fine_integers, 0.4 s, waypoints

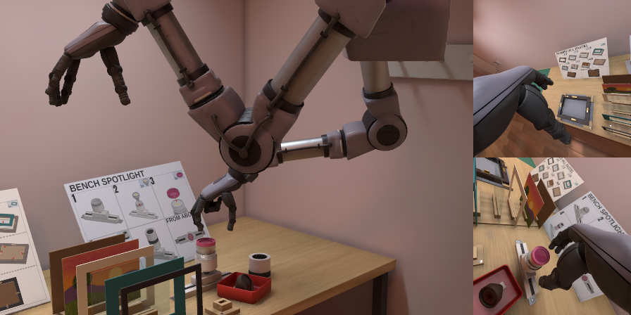R 369 -363 165, 2 -1 -100, 100 10 2, 60, tips 15 9 124, 24 84 126, 5 85 125, -11 40 64, -27 37 58. L 511 94 534, 0 0 -100, -100 0 0, 96, tips 15 12 123, 26 -105 124, 5 -106 125, -16 -106 122, -40 -102 103. Base. Camera 118 1152 632, 12 -97 -19, -99 -13 -1
36861,-36311,16505,20978,23092,71,6012,1479,932,12440,2388,8427,12556,500,8461,12516,-1135,4017,6435,-2703,3744,5804,51081,9366,53370,22210,-22214,0,9600,1502,1196,12309,2592,-10541,12444,500,-10618,12530,-1611,-10632,12169,-3972,-10201,10319,0,0,0

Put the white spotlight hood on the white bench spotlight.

29272,-42204,15225,21032,23147,55,6742,1482,577,12436,2471,8740,12551,500,8816,12513,-1156,4027,6500,-2718,3790,5938,51069,9328,53352,22208,-22222,0,9600,1500,1194,12310,2592,-10540,12445,500,-10616,12531,-1611,-10632,12169,-3972,-10201,10319,2,1,1
